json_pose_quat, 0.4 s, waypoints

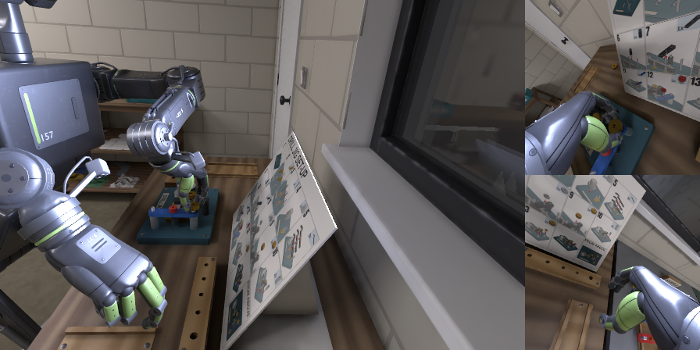R 504 -342 122, -1 0 -100, 100 0 -1, 50, tips 15 14 124, 24 79 125, 6 79 125, -10 41 66, -21 39 59. L 448 -9 94, -2 0 -100, -25 -97 0, 22, tips 15 -27 124, 24 -64 125, 6 -66 125, -10 -43 55, -22 -42 51. Base. Camera 730 -585 478, -17 89 -43, 98 21 6
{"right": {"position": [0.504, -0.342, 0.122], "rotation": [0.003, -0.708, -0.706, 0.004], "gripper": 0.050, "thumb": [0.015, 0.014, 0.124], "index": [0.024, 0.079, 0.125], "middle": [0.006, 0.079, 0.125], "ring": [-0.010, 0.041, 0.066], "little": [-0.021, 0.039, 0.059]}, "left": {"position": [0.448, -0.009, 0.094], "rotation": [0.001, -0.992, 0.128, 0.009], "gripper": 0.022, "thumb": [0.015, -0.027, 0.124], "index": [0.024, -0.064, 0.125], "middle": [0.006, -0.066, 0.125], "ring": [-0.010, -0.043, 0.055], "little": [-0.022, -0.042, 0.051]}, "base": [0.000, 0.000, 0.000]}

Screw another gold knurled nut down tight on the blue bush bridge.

{"right": {"position": [0.504, -0.341, 0.122], "thumb": [0.015, 0.013, 0.124], "middle": [0.006, 0.080, 0.125], "ring": [-0.010, 0.040, 0.065]}, "left": {"position": [0.447, -0.009, 0.094], "rotation": [0.001, -0.992, 0.127, 0.010], "gripper": 0.007, "thumb": [0.017, -0.042, 0.121], "index": [0.023, -0.056, 0.123], "middle": [0.006, -0.060, 0.123], "little": [-0.021, -0.041, 0.051]}}
